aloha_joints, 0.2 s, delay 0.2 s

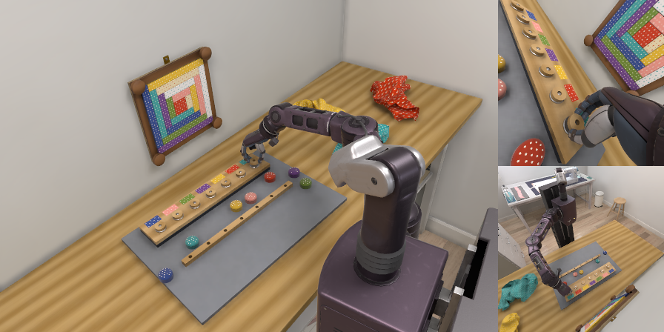R joints 86 62 -95 57 109 -48 -28, 585 -440 60, 1 0 -100, 96 27 1, 23, tips 13 22 104, 19 58 105, 5 57 105, -8 36 47, -18 35 42. Torso joints 595. Base. Camera -37 399 881, 47 -62 -63, -83 -55 -9
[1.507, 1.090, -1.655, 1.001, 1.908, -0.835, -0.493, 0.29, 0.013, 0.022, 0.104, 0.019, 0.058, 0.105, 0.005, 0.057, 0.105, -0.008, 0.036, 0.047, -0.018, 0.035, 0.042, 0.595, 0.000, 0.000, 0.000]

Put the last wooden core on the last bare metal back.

[1.482, 1.084, -1.649, 0.991, 1.916, -0.817, -0.506, 0.10, 0.013, 0.030, 0.102, 0.019, 0.053, 0.104, 0.005, 0.053, 0.104, -0.008, 0.036, 0.046, -0.018, 0.035, 0.042, 0.595, 0.000, 0.000, 0.000]
